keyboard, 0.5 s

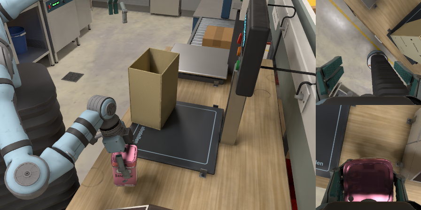R -84 658 572, 26 97 -1, -6 1 -100, 79. L -170 411 1208, 0 100 0, 49 0 -87, 120. Camera 775, 1 60 80, 100 -1 0

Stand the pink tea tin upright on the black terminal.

R> d88 r3 w68 i2 q12 j1 x10
